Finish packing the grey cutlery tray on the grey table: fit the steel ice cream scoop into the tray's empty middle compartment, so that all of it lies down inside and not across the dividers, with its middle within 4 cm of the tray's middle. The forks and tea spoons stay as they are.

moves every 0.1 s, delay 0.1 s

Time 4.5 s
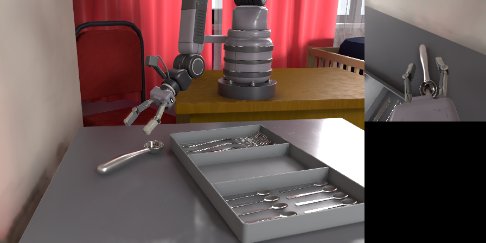C518 R475566450443555439423489563048

R500500500
hold
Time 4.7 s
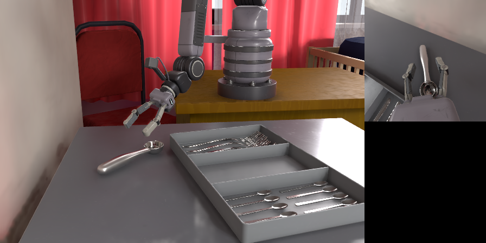C518 R475567450443554439423490563048

hold
R499503498
R497509494
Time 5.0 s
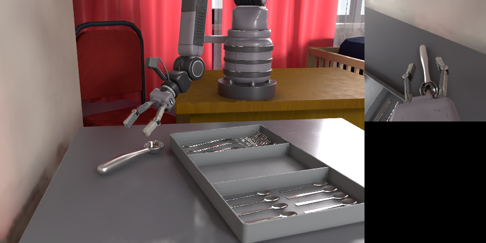C518 R475567449443554439423490563048

R495518490500501500500
R494525487
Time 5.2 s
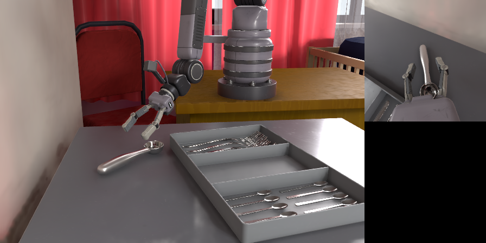C518 R474569448442554439423490563048

R494526488
R495521492
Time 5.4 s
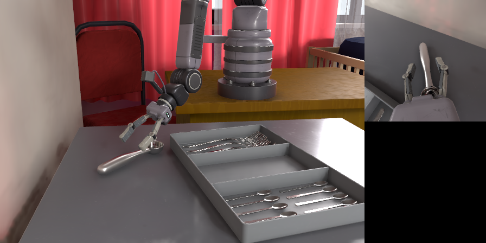C518 R473575445442554439424490564048

R496515496
R497510498
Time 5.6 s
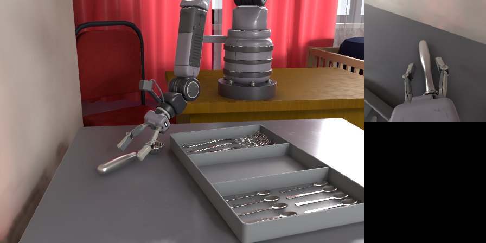C518 R472579443442554439424490564048

R498506499
R499503500
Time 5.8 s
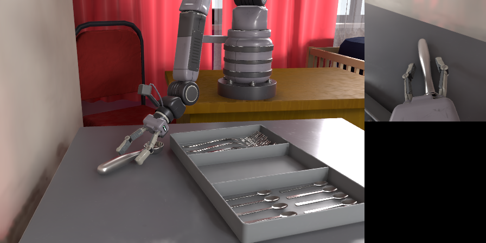C518 R471581443442554439424490564048

hold
R500500500500500500460
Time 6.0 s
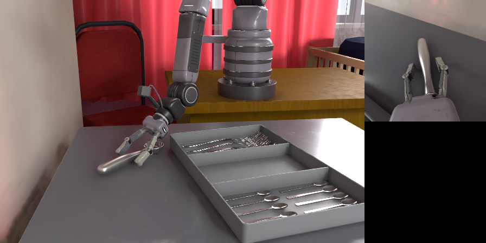C518 R471582443442554439423490564048

R500500500500500500460
R500500500500500500460
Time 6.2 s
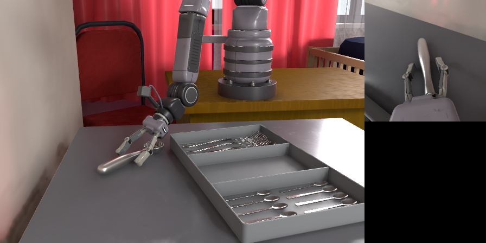C518 R471582443442554439424490564046

R500500500500500500460
R500500500500500500464
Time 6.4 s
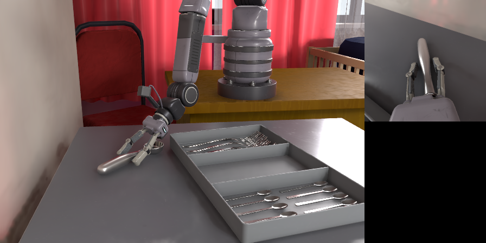C518 R471582443442554439423490564032

hold
hold
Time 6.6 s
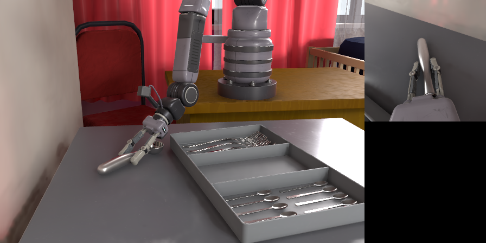C518 R471582443442554439423490564024

hold
hold
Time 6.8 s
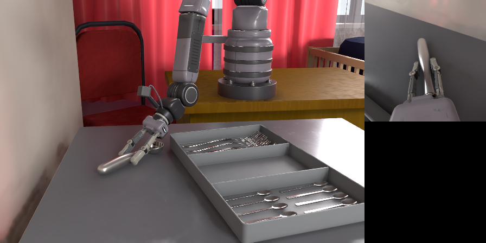C518 R471582443442554439423490564023

hold
R500492500
R500484500
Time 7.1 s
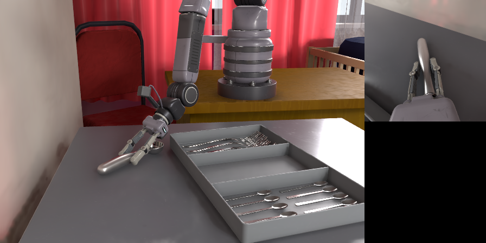C518 R471582443442554439423490564023

R500474500
R501470500
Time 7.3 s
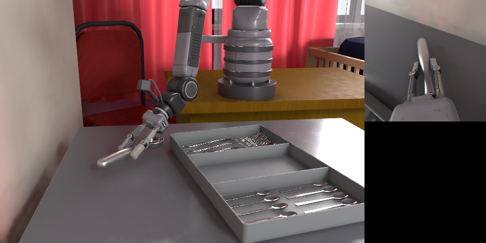C518 R471577443442554439423490564023

R500473500
R500480500
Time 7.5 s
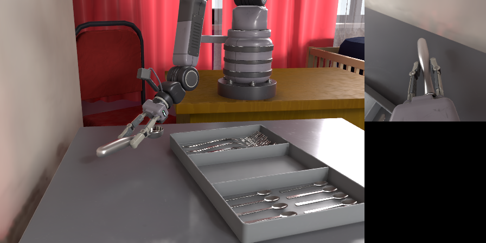C518 R471570443442554439423490564023

R500489500
R500497500
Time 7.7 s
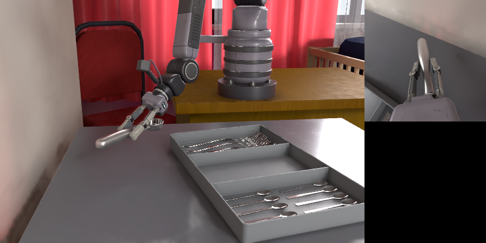C518 R471567443442554439423490564023

hold
hold
R506499497500502500500
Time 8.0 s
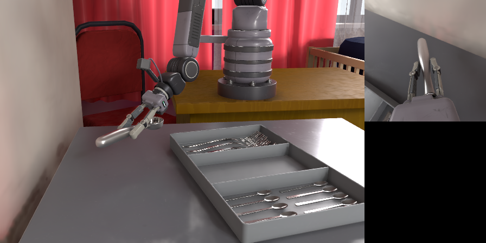C518 R471567443442554439423490564023

R514498495500504500500
R523496491500507500500
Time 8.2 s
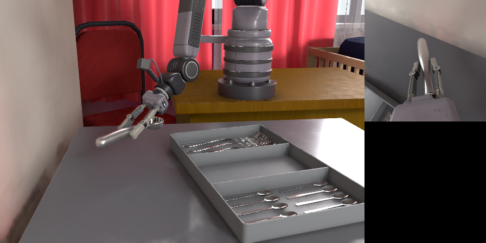C518 R472567443441554440424490564023

R531496489500510500500
R539495486500511500500
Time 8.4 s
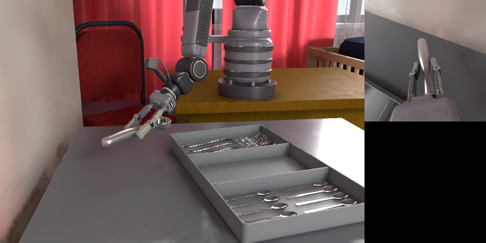C518 R476566441439554443427490568023

R544495486500512500500
R546496486499513500500
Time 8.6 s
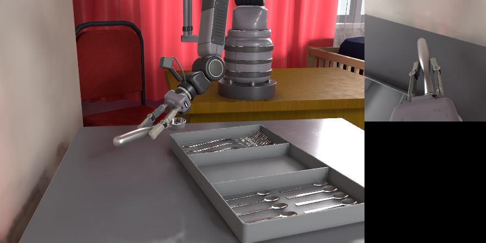C518 R485565438434554448433490574023

R547498486499513500500
R548500487499513500500
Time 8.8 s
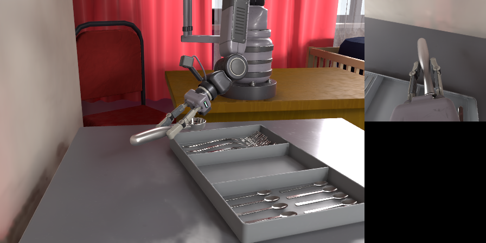C518 R495564435429554454440491580023

R548501488499513500500
R548502489499513500500
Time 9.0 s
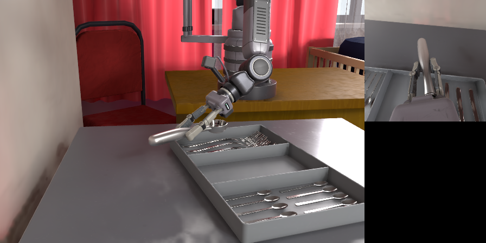C518 R505564432425554460448491585023

R549503489499512500500
R545506490500511499500
